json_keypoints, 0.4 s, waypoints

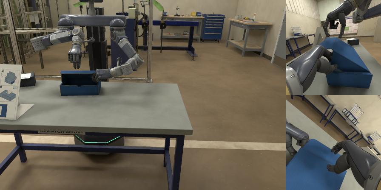R 536 -7 198, 17 0 -99, 99 3 17, 48, tips 15 15 124, 24 78 125, 6 78 125, -10 41 67, -21 39 60. L 523 99 105, -37 -60 -71, -43 79 -44, 1, tips 14 -36 124, 23 -52 125, 7 -53 125, -10 -43 56, -22 -42 51. Base. Camera 1927 407 601, -92 1 -40, 0 100 2
{"right": {"points": [515.9, -7.5, 316.2, 502.8, -8.3, 192.2, 569.7, -6.6, 203.7], "thumb": [15.0, 15.3, 124.4], "index": [23.9, 78.2, 125.4], "middle": [6.4, 78.3, 125.0], "ring": [-9.7, 40.5, 66.6], "little": [-20.9, 38.8, 59.8]}, "left": {"points": [567.6, 170.7, 190.1, 518.4, 107.1, 100.5, 527.5, 90.5, 109.7], "thumb": [14.5, -36.2, 124.5], "index": [22.5, -52.0, 125.4], "middle": [6.5, -52.6, 124.7], "ring": [-10.0, -43.3, 55.8], "little": [-21.6, -41.6, 50.9]}, "base": [0.0, 0.0, 0.000]}

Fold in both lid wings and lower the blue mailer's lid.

{"right": {"points": [514.4, -4.1, 314.7, 503.0, -4.3, 190.5, 569.9, -4.3, 203.0], "thumb": [15.1, 14.5, 124.7], "index": [23.9, 78.6, 125.5], "middle": [6.3, 78.0, 124.9], "ring": [-9.8, 40.6, 66.0], "little": [-20.8, 39.2, 59.7]}, "left": {"points": [566.5, 172.0, 188.0, 518.6, 107.0, 98.7, 527.4, 91.4, 107.5], "thumb": [15.5, -53.7, 118.5], "index": [21.0, -42.3, 121.6], "middle": [5.1, -39.9, 116.5], "ring": [-10.1, -42.9, 55.7], "little": [-21.0, -40.7, 51.6]}, "base": [0.1, 0.0, 0.000]}
